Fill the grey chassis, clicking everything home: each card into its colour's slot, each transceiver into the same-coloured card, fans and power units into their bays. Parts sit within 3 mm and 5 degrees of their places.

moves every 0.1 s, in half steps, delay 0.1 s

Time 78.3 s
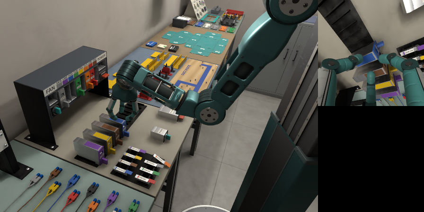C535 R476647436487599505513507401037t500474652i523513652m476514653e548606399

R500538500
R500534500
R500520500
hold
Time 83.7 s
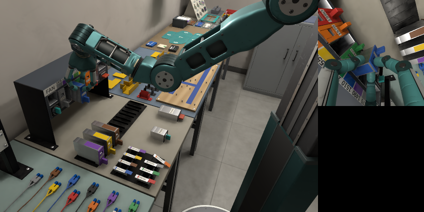C535 R438622445480598508513511401024t500477652i514508651m481511652e514583407

Rt500498500i502501500m499501500
Rt500492500i511506501m493504500
hold
Rt500496500i509505501m495503500
hold
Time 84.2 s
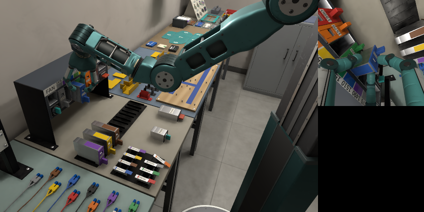C535 R438622445480598508513511401039t500470652i522513652m475514652e514584407

R513500495
R537500484
R557504477501502502500
R570510476501506504500
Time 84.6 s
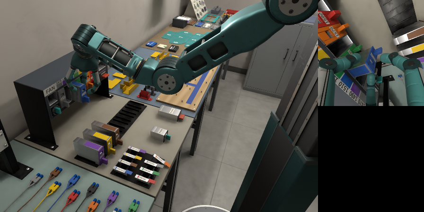C535 R441622443480598508513511401044t500469652i526515652m473515652e517586406

R563524485505514507500
R540540500506524511500
R522550509507530512500
R515550512507530514500
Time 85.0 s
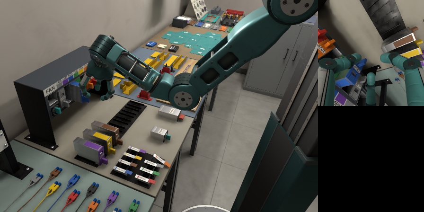C535 R453627440476596513502514401044t500469652i526515652m473515652e528596402

R507540512509524512500
R496526512505516509500
R480514514501508504500
R464506518
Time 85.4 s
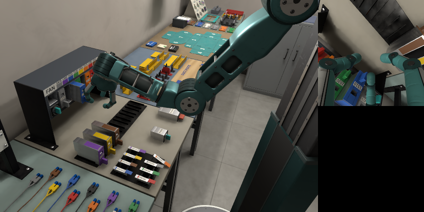C535 R455635443471593523484519403044t500469652i526515652m473515652e532599400

R454500519
R451498523
R455500521
R464500513
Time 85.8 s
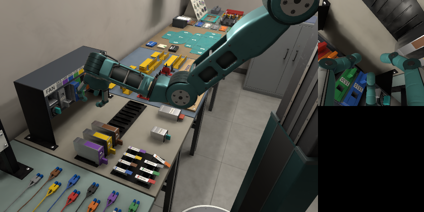C535 R446636447471593523482519403044t500469652i526515652m474515652e524593403

R473500508
R471498513501502502500m495503502
R464500518m491505503
R457500522m488507504
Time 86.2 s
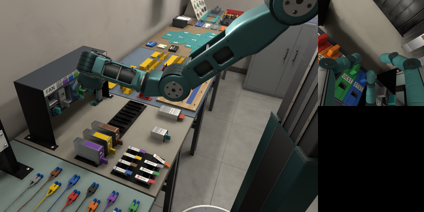C535 R442636447471593523483519403038t500469652i526515652m482510649e519589404

R458500526m483510506
Rm477513508
R471500530m472516509
Rm469518510
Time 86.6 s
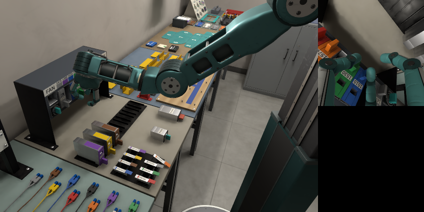C535 R439636447471593523484519403032t500469652i526515652m490506646e516586405

Rm465520510
R482500526m483510508
R502500516t500506498i492496497m494503503
R527502503t500514495i483490493m506497497
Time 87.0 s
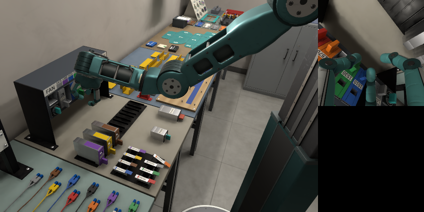C535 R440635447470593523485519403034t500469652i526515652m487508648e517587404

R556502485t500520492i476486488m517490490
R581504466498500494500i483490491m515491491
R590506450495494493500t500490505i513507507m485509507
R580512440493486488500
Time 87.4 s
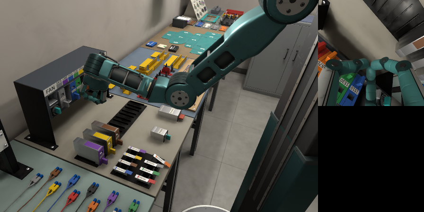C535 R449636445471593523483519403000t500488645i507504644m495503644e528596401

R562524438491478482500
R546530445489476481500
R540530451489476481500
R535524457489480483500
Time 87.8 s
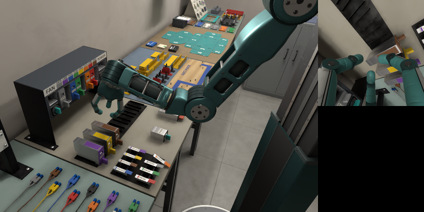C535 R464640432478597514498514401036t500474652i522513652m478513652e540603397

R532518465493484486500
R523510475495490491500
R510506488
R499502498
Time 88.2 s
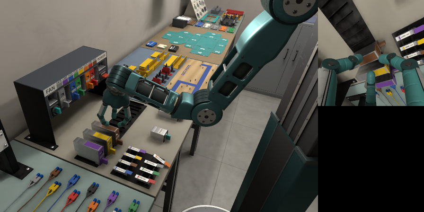C535 R471644424487599506511508401037t500473652i523513653m477513652e544605396

hold
hold
hold
R502508499500498500500
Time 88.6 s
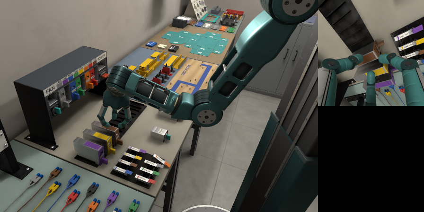C535 R471645424487599506512507401037t500473652i523513653m477513652e544605396

R502520499
R500532500
R498538501
R500538500
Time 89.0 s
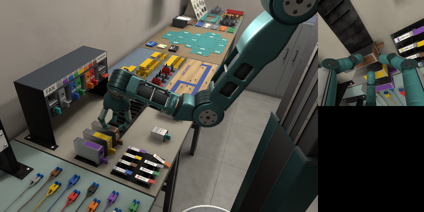C535 R471648424487599505513507401037t500473652i523513653m477513652e545605396

R502534499
R502520499
hold
hold
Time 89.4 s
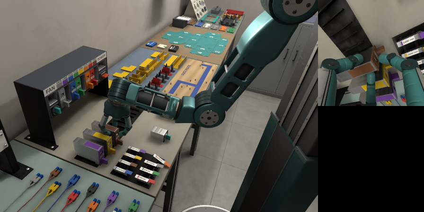C535 R471655424487599505512507401037t500473652i523513653m477513652e546605396

Rt500503500i497498500m502499500
Rt500505500i495497500m504497500
Rt500505500
Rt500505500i495497500m504497500
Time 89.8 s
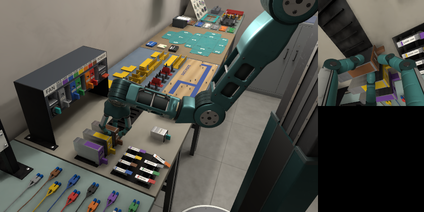C535 R471655424487599505512507401030t500477653i520511653m479512653e546605395

Rt500500499i495497500m501500500
Rt500499500i495497500
Rt500506498i494497497m507496497
Rt500516494i483490490m519489490
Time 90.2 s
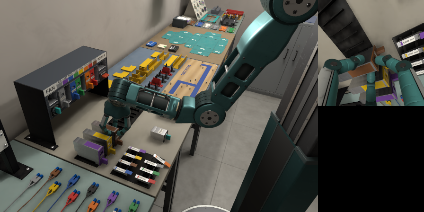C535 R471655424487599505512507401026t500477653i515509653m480512653e546605395

R498496501t500521490i477487484m525485485
R498474501
R500448506i480488487
R503432526
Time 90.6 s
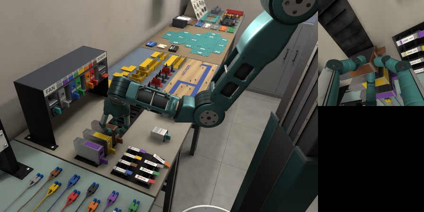C535 R471652424487599505513507401021t500480652i513507651m482511652e545605396

R509428552501500502500t500520490i479488486m525485484
R511434575501500504500t500523488i476487483m528484481
R512446589501500504500t500525486i474485480m531482478
R514452595501500504500t500526485i473484479m532482477
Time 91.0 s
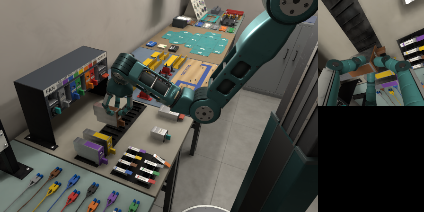C535 R472638436485599506513508401021t500480652i513507651m482510652e544604399

R514454595502500506500i473485480
R513454593
R511454592503500503500
R499458590504498505500
